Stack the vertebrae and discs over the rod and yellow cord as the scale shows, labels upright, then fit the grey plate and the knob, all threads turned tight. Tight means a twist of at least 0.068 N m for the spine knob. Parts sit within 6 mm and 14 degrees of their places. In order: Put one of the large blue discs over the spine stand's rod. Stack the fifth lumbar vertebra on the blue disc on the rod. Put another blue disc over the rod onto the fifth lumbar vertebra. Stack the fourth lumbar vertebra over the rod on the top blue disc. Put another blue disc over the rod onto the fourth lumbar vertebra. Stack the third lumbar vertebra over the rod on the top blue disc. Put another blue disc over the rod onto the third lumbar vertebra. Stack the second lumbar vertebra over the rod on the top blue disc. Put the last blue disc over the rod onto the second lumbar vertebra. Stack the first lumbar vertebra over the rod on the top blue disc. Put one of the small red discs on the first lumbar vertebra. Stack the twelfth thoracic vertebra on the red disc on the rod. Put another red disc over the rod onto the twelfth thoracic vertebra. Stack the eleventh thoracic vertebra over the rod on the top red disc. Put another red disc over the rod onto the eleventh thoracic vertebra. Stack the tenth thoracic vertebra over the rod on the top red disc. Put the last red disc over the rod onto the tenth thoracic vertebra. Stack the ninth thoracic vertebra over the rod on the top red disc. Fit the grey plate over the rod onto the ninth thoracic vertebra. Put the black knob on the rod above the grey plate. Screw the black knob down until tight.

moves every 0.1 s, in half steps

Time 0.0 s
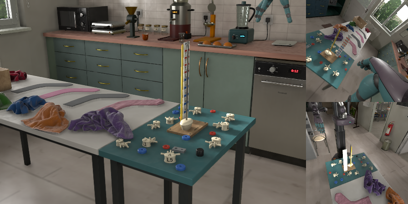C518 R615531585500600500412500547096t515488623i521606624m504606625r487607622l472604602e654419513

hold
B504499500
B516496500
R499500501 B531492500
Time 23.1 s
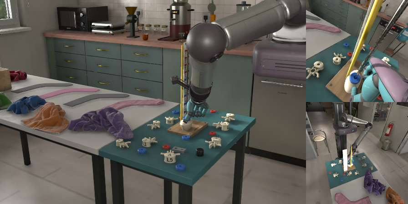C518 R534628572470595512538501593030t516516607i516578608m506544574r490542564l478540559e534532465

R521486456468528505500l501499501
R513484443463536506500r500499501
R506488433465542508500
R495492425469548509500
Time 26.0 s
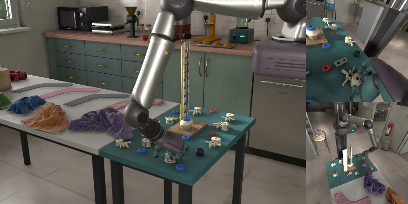C518 R514637508497594533600500509023t517520606i517573608m506544574r490540566l479539560e519511512

R503506500i500495500e499512510
Rt499498500i500498500e500510514
Rt500501500i500498499
Rt500505499i501495498m500500497r500500497l500500498
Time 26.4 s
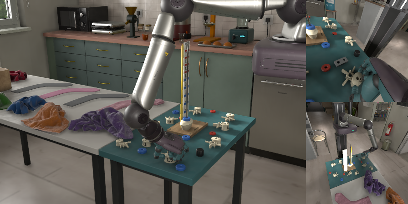C518 R514637508497594533600500509022t516520606i517570607m506544574r490540566l479539560e519513513

Rt501508498i501493497l501500497
Rm500500497r500500497
Rt500509498i501491498m500500497r500500497l501500497
Rm500500497r500500497
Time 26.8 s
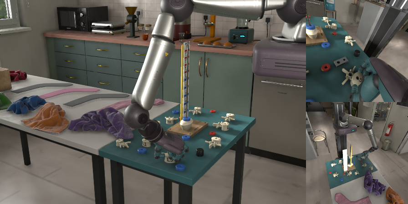C518 R514637508497594533600500509021t517522606i517570607m506544570r490540562l480539556e519513513

Rm500500497l500500497
Rm500500497r500500497
hold
R501498501m500500497r500501497l500501498
R501496501
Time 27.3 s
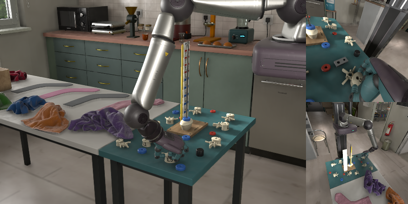C518 R514637508497594533600500509020t517522607i517570608m506544566r490540558l479539553e519513514

R503486503500498500500m500500497
R501474504500496500500
R502450513500486500500i502491496m500501498r500501499l500501499
R500420525500472500500
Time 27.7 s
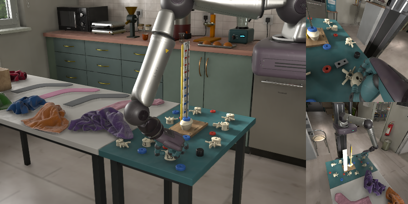C518 R513634509496594533599500512020t517522607i517570608m506544563r490541557l479540552e519509514

R498394540500456500500
R498378548503446500500r499502499l500501499
R501372554503442500500
R502370555504442499500
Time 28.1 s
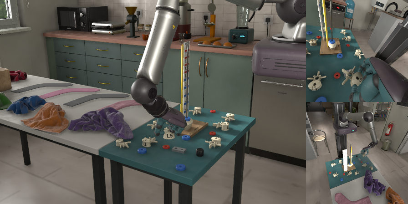C518 R513616516487594531592500538021t517522607i517570608m506545562r490543556l478541551e522490515

R505368558504444499500
R509368559506448497500
R514368561504454499500
R518368562503460497500
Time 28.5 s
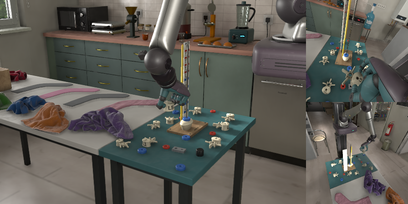C518 R513597524479594528579499562021t517522607i517570608m506545562r490543556l478541551e532468518

R524370565503466497500
R527374567503470497500
R532378573503474500500
R535382579501476499500
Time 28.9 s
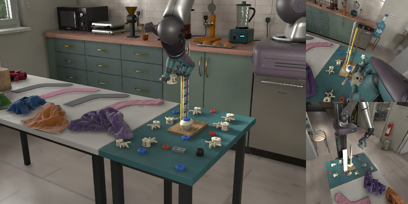C518 R516573536475594524563497577021t517522607i517570608m506545562r490543556l478541551e548449523

R539386583500478500500
R541392587500480500500
R544398593500480500500
R547406601497480500500
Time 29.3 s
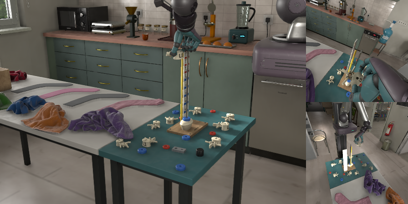C518 R522557548472594521554497584021t517522607i517570608m506545562r490543556l478541551e570435525

R548420603497480500500
R548434603497480500500
R542454591497482500500
R534476572497486500500
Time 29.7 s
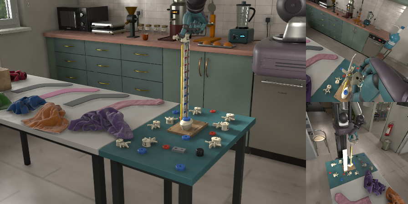C518 R530544566470594515543499590021t517522607i517570608m506545562r490543556l478541551e590428522

R523496551
R513508529500494500500
R507512515
hold
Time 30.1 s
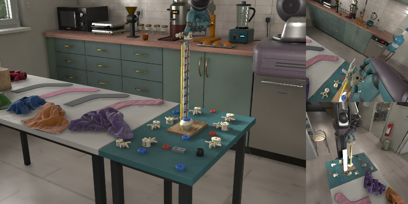C518 R532544573470594513539500592021t517522607i517570608m506545562r490543556l478541551e592428522

hold
hold
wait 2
R501502499500496500500
R501504499500494500500
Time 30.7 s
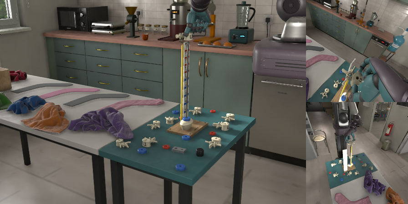C518 R532545573470594513538500592021t517522607i517570608m506545562r490543556l478541551e591428522

R501508499
R503508500
R501510501
R501510501
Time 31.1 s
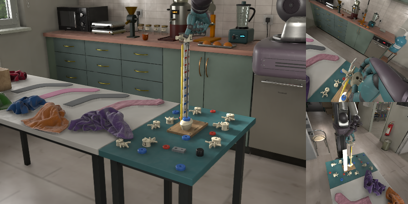C518 R532546573469594512536500593021t517522607i517570608m506545562r490543556l478541551e591428523

R503512500
R503510500
hold
hold
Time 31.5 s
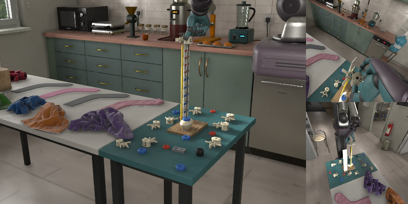C518 R532548573469594512536500593021t517522607i517570608m506545562r490543556l478541551e589428524

hold
R503510500
R503520500
R503530500
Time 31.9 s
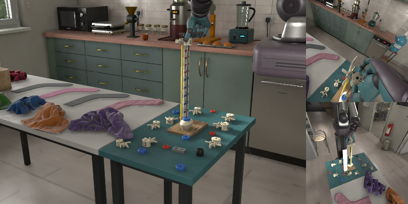C518 R532550573469594512536500593021t517522607i517570608m506545562r490543556l478541551e588429525

R503534500t501509496i501491497
R503546500
R503562500
R503586500
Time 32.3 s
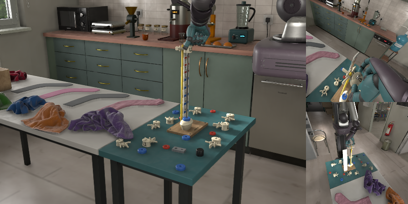C518 R532558573469594512536500593021t518522606i517570608m506545562r490543556l478541551e581432529

R503608500
R503626500
R503638500
R503644500
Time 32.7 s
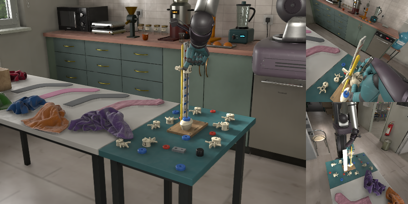C518 R532579573470595512536500593021t518522606i517570608m506545562r490543556l478541551e562443540

R503646500
R504646501
R504646501
R503636500
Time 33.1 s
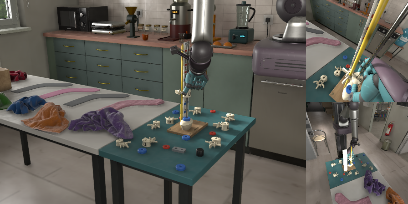C518 R532603573470594512536500593021t518522606i517570608m506545562r490543556l478541551e544466550

R503620500
R504592501
R504568501
R504544501
